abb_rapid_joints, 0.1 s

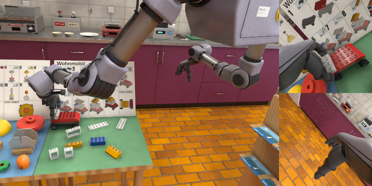R joints 1 9 101 8 -65 2, 491 -317 149, 0 0 -100, 100 0 0, 96, tips 15 -12 123, 26 105 124, 5 106 125, -16 106 122, -40 102 103. L joints 13 29 66 53 -53 -43, 509 467 71, 0 0 -100, -93 37 0, 73, tips 15 -1 124, 24 -89 126, 5 -89 125, -12 -42 59, -28 -40 53. Torso joints 563. Base. Camera -393 585 597, 76 -49 -43, -52 -85 7
T_ROB_R: MoveAbsJ [1.1,8.6,101.4,7.6,-65.4,1.9], vmax, fine, tool0;
T_ROB_R: g_MoveTo 96.0;
T_ROB_R: Set_thumb [15.0,-12.0,123.1];
T_ROB_R: Set_index [25.9,105.4,124.4];
T_ROB_R: Set_middle [5.0,106.3,125.3];
T_ROB_R: Set_ring [-16.1,106.2,121.7];
T_ROB_R: Set_little [-39.7,102.0,103.2];
T_ROB_L: MoveAbsJ [13.4,29.0,66.0,52.7,-52.7,-42.7], vmax, fine, tool0;
T_ROB_L: g_MoveTo 73.1;
T_ROB_L: Set_thumb [14.9,-0.9,123.7];
T_ROB_L: Set_index [24.3,-88.9,125.7];
T_ROB_L: Set_middle [5.0,-89.0,125.0];
T_ROB_L: Set_ring [-11.6,-41.9,58.6];
T_ROB_L: Set_little [-27.6,-39.7,53.4];
Set_torso [562.9];
Set_base [0.0,0.0,0.0];

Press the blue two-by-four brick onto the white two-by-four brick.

T_ROB_R: MoveAbsJ [1.0,8.6,101.4,7.6,-65.3,1.8], vmax, fine, tool0;
T_ROB_L: MoveAbsJ [11.3,30.9,71.6,53.7,-55.6,-41.3], vmax, fine, tool0;
T_ROB_L: g_MoveTo 72.6;
T_ROB_L: Set_thumb [14.9,-2.7,124.6];
T_ROB_L: Set_index [24.7,-90.5,125.9];
T_ROB_L: Set_middle [5.0,-91.0,125.3];
T_ROB_L: Set_ring [-11.6,-40.2,64.5];
T_ROB_L: Set_little [-26.7,-38.2,58.3];
